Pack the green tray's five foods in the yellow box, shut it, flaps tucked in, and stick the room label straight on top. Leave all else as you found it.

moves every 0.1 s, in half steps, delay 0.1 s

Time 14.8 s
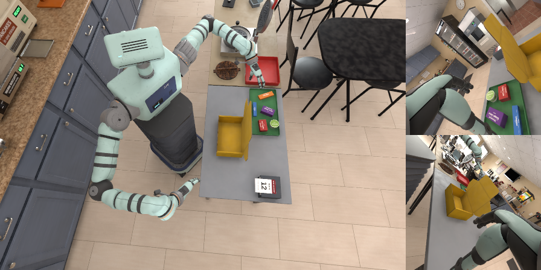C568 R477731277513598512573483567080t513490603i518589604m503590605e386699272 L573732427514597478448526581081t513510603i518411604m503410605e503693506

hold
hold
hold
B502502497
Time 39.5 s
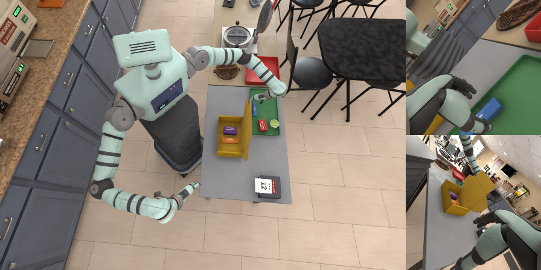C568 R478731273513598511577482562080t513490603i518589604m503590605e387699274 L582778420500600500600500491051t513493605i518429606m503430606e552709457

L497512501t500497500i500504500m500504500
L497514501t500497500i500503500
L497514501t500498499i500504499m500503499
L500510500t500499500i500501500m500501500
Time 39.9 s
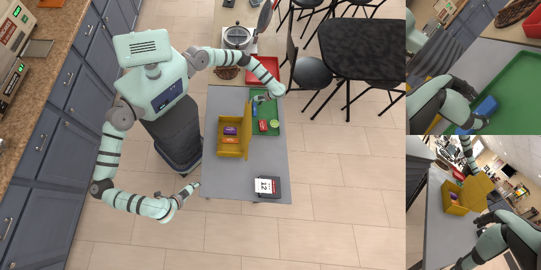C568 R478731273513598511577482562080t513490603i518589604m503590605e387699274 L582781420500600500600500491038t513486605i518436606m503435606e552711456

L503506499t500499500
L507504499i500499500
L509504500
L508506502
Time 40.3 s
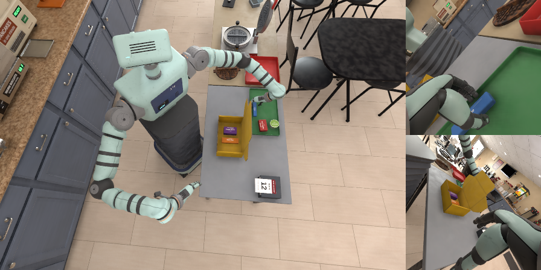C568 R478731273513598511577482562080t513490603i518589604m503590605e387699274 L584783420500600500600500491036t513485605i518437606m503436606e552713454

L504508500
L500506500
L499502502
hold
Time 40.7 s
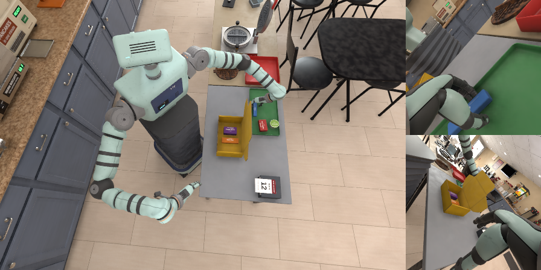C568 R478731273513598511577482562080t513490603i518589604m503590605e387699274 L585785420500600500600500491036t513485605i518437605m503436606e552715451

hold
L500498500t500497500i500503500m500503500
Lt500495500i500505500m500506500
L500496500t500495500i500505500
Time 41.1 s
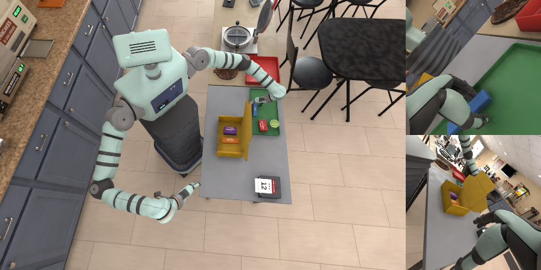C568 R478731273513598511577482562080t513490603i518589604m503590605e387699274 L585786420500600500600500491034t513484605i518438605m503437606e552715451

Lt499495500i500505500m500506500
Lt499495500i500505500m500506500
Lt500495500i500505500m500506500
Lt500500499i500505500m500501500
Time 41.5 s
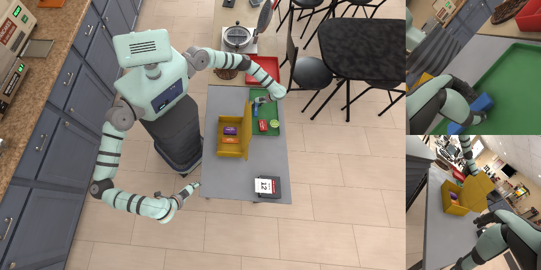C568 R478731273513598511577482562080t513490603i518589604m503590605e387699274 L585785420500600500600500491022t513479605i518444605m503444606e552715451

Lt500497499i500501500m500502499
Lt501493498i500503499m500503498
Lt501488497i500505498m500505498
Lt501487497i500506498
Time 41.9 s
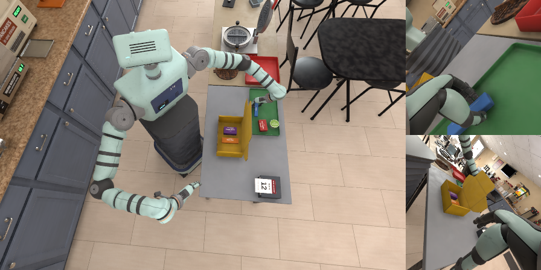C568 R478731273513598511577482562080t513490603i518589604m503590605e387699274 L585786420500600500600500491021t513479604i518446605m503445606e552715451

hold
L497492501
L493474501499498497500
L484454501501494498500
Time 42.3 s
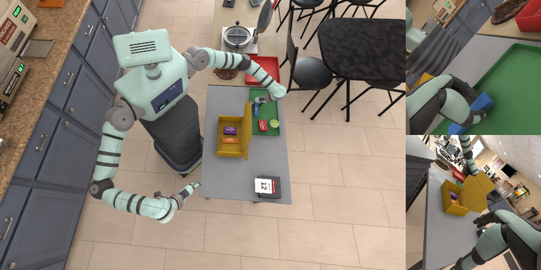C568 R478731273513598511577482562080t513490603i518589604m503590605e387699274 L585785420500600500600500492020t513478604i518446605m503445606e552714451

L454442505503478497500
L419440509504462495500
L394444510506454496500
L384452508507448499500
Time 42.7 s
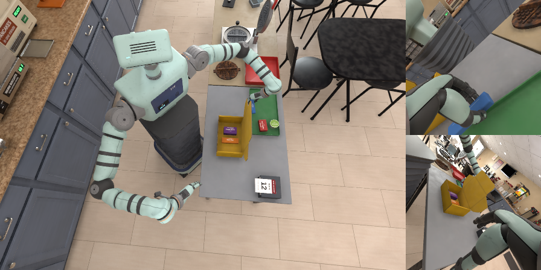C568 R478731273513598511576482562080t513490603i518589604m503590605e387699274 L573773421504600503599496511020t513478604i518446605m503445606e550705466

L380456502508446502500
L383458492507444503500e466430555
L394460471505442504500
L408464451501442503500
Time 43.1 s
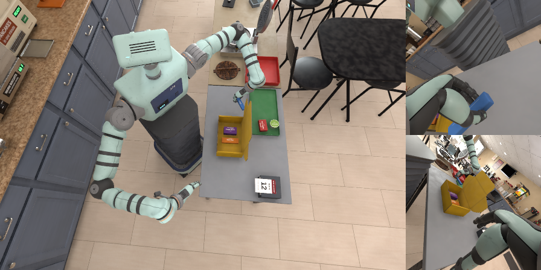C568 R478731274513598511576482562080t513490603i518589604m503590605e387699274 L548764421502599511587493549020t513478604i518446605m503445606e542689482

L424468425499442502500
L438472405497444503500
L454482390493450501500
L469492382491454500500
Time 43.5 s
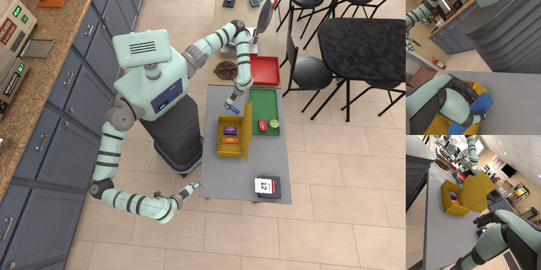C568 R478731273513598511577482562080t513490603i518589604m503590605e387699274 L533758403497599511559493580020t513478604i518446605m503445606e542684483

L479504378491458500500e524612443
L486516379492462498500e518622429
L492530384491464496500e507620419
L498542391492466494500e493614415
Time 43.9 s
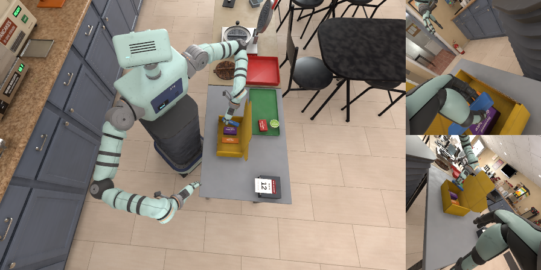C568 R478731273513598511576483562080t513490603i518589604m503590605e387699274 L529761377495600505533497594020t513478604i518446605m503445606e547705471

L502550406494468493500
L504554425495474491500
L503556451497482492500t500489497i499507498
L501552474
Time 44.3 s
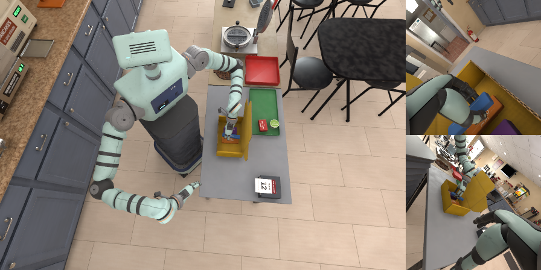C568 R478731273513598511577482562080t513490603i518589604m503590605e387699274 L529773359499600501512499599020t513478604i518446605m503445606e544726455

L500544491499496497500
L501530498498498499500
L499514502
L499504502
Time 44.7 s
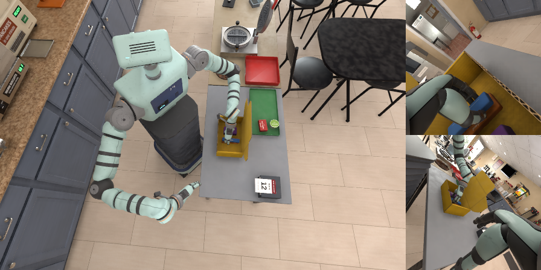C568 R478731273514598511577482562080t513490603i518589604m503590605e387699274 L530781356500600501510499600020t513478604i517446605m503445606e539733452

hold
hold
Lt500492499i500505499m501504499
Lt500497500i500502500m500501500
Lt500501500i500499500m500499500
